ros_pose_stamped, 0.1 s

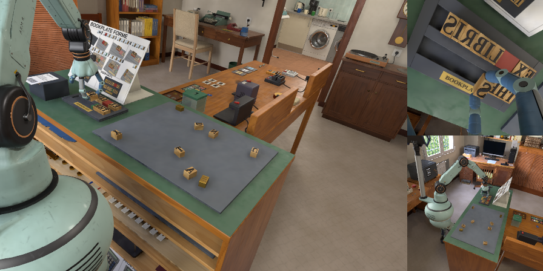R 327 -449 928, 0 -14 -99, -100 -3 0, 93, tips 0 -111 126, 23 13 147, -22 12 147. Base. Camera -586 164 1412, 43 -74 -51, -81 -57 14
pose: {position: {x: 0.3271, y: -0.4487, z: 0.9278}, orientation: {x: 0.717, y: -0.693, z: 0.050, w: 0.049}}
gripper: {position: 0.0931}
thumb: {thumb_x: 0.0000, thumb_y: -0.1114, thumb_z: 0.1262}
index: {index_x: 0.0235, index_y: 0.0131, index_z: 0.1475}
middle: {middle_x: -0.0223, middle_y: 0.0122, middle_z: 0.1470}
base: {forward: 0.0000, left: 0.0000, turn_left: 0.000}

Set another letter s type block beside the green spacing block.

pose: {position: {x: 0.3314, y: -0.4472, z: 0.9188}, orientation: {x: 0.717, y: -0.694, z: 0.054, w: 0.047}}
gripper: {position: 0.0781}
thumb: {thumb_x: 0.0000, thumb_y: -0.1113, thumb_z: 0.1262}
index: {index_x: 0.0159, index_y: 0.0125, index_z: 0.1453}
middle: {middle_x: -0.0150, middle_y: 0.0113, middle_z: 0.1449}
